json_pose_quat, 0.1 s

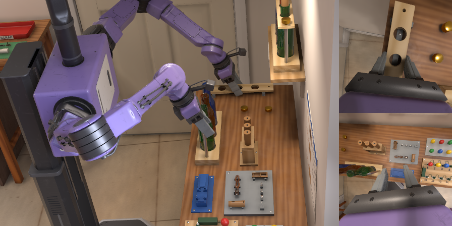R 445 -146 252, 42 9 -91, 21 -98 0, 44. L 543 372 20, 41 -2 -91, -5 -100 0, 47. Base. Camera 552 -1442 1288, -13 79 -60, 99 6 -13
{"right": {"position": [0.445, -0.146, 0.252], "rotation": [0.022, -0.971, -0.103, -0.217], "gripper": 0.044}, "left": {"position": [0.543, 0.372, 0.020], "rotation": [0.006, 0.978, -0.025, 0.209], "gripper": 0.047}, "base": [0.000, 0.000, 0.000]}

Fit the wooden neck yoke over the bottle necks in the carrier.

{"left": {"position": [0.543, 0.372, 0.021], "gripper": 0.037}}
